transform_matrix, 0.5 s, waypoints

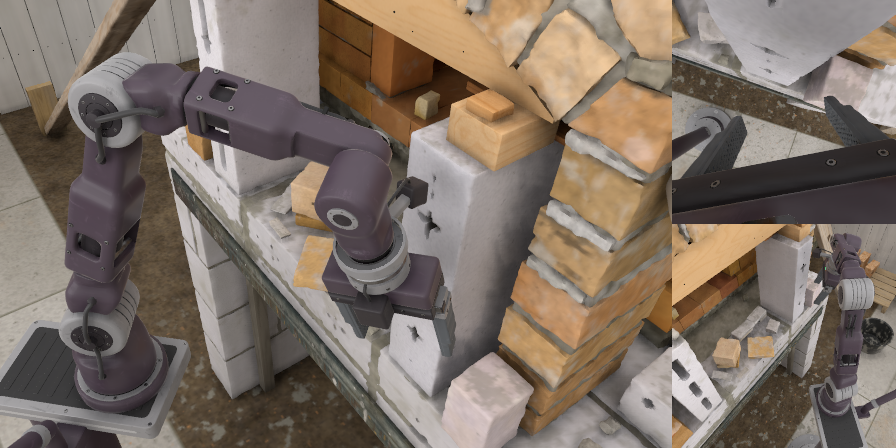R 503 -10 175, 23 22 -95, 96 -23 18, 94. Camera 495 -465 742, -12 74 -66, 99 16 1
matrix: 0.176 0.958 0.227 0.503 0.949 -0.226 0.219 -0.010 0.262 0.177 -0.949 0.175; gripper: 0.094

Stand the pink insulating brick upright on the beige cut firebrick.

matrix: 0.611 0.708 0.355 0.585 0.615 -0.707 0.351 -0.045 0.499 0.004 -0.867 0.135
